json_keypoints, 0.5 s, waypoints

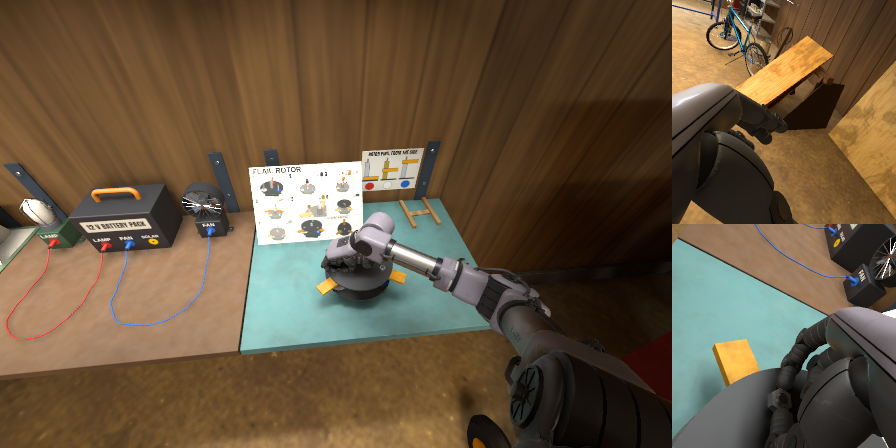R 470 -517 126, -2 -1 -100, 95 32 -2, 7, tips 15 30 108, 22 61 110, 5 43 74, -11 40 66, -27 38 59. L 538 459 521, 71 41 -57, 50 -87 0, 96, tips 15 12 123, 26 -105 124, 5 -106 125, -16 -106 122, -40 -102 103. Base. Head -58 45. Camera 203 -69 853, 37 -60 -71, -85 -53 0
{"right": {"points": [472.8, -516.0, 245.5, 457.6, -521.1, 125.8, 482.9, -512.5, 125.2], "thumb": [14.9, 30.4, 108.4], "index": [22.1, 60.8, 110.0], "middle": [5.0, 43.4, 74.2], "ring": [-11.3, 40.2, 65.5], "little": [-27.1, 37.8, 59.4]}, "left": {"points": [452.7, 410.3, 590.1, 566.9, 408.9, 521.5, 509.1, 509.5, 521.3], "thumb": [15.0, 12.0, 123.1], "index": [25.9, -105.4, 124.4], "middle": [5.0, -106.2, 125.3], "ring": [-16.1, -106.4, 121.7], "little": [-39.7, -102.0, 103.2]}, "base": [0.0, 0.0, 0.000], "head": [-1.016, 0.784]}

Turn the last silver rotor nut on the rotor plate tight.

{"right": {"points": [468.9, -517.2, 244.9, 460.9, -510.0, 125.0, 475.4, -523.8, 124.9], "thumb": [16.0, 38.2, 105.2], "index": [21.0, 50.7, 105.8], "middle": [5.0, 43.5, 68.4], "ring": [-11.4, 40.2, 61.0], "little": [-27.1, 37.9, 54.7]}, "left": {"points": [452.8, 410.3, 590.3, 567.0, 409.3, 521.6, 509.0, 509.7, 521.6], "thumb": [15.0, 11.9, 123.1]}}
